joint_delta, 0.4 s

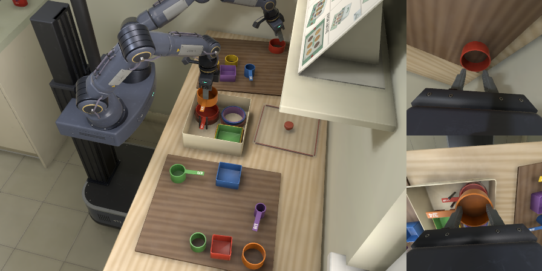R joints -21 42 18 93 -31 63 52, 438 14 134, 0 0 -100, -3 100 0, 56. L joints 23 55 -10 42 -14 49 10, 669 550 88, 35 23 -91, -55 84 0, 38. Torso joints 533. Base. Camera 688 -1044 1143, -16 63 -76, 97 25 0

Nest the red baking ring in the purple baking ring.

R502499500503500498499503 L496500496500499501509500 B500500500
